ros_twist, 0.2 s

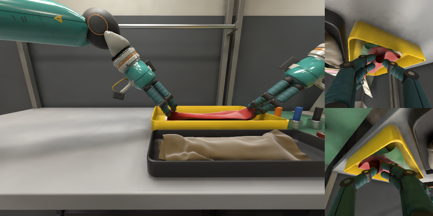R 522 -273 64, 40 50 -77, -78 62 0, 7, tips 0 -12 144, 12 12 145, -12 11 146. L 520 -12 61, 25 -59 -77, 92 38 0, 15, tips 0 16 145, 12 -16 147, -12 -15 147. Base. Head 0 13. Camera 193 0 135, 98 0 -22, 0 -100 0

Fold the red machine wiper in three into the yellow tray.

right_twist: {linear: {x: 0.009, y: -0.015, z: 0.059}, angular: {x: -0.15, y: 0.12, z: 0.11}}
right_gripper: {position: 0.009}
right_thumb: {thumb_x: 0.000, thumb_y: -0.008, thumb_z: 0.004}
right_index: {index_x: 0.000, index_y: 0.000, index_z: 0.000}
right_middle: {middle_x: 0.000, middle_y: 0.006, middle_z: -0.001}
left_twist: {linear: {x: 0.000, y: 0.034, z: 0.050}, angular: {x: 0.11, y: 0.04, z: 0.04}}
left_gripper: {position: 0.016}
left_thumb: {thumb_x: 0.000, thumb_y: 0.000, thumb_z: 0.000}
left_index: {index_x: 0.000, index_y: 0.000, index_z: 0.000}
left_middle: {middle_x: 0.000, middle_y: 0.000, middle_z: 0.000}
cmd_vel: {linear: {x: 0.000, y: 0.000}, angular: {z: 0.00}}
head: {pan: 0.00, tilt: 0.00}
